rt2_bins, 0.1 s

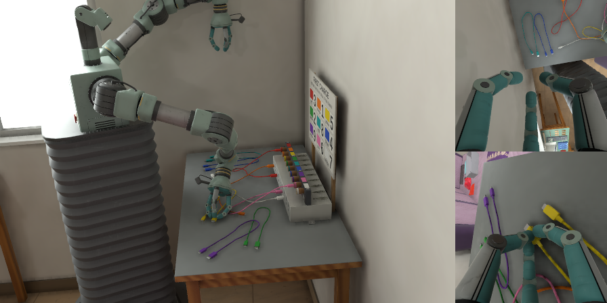R 334 -324 20, -48 -60 -65, 40 51 -76, 4, tips 0 -3 144, 13 4 145, -14 3 145. L 600 177 527, 0 0 -100, 0 -100 0, 30, tips 0 23 147, 20 -11 147, -20 -11 147. Camera -118 -1737 902, 32 86 -39, 93 -37 -7

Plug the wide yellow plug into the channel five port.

0 128 128 132 128 128 128 255 128 128 128 128 128 128 128 128 128 128 128 128 128 128 128 200 128 128 128 128 128 128 128 128 128
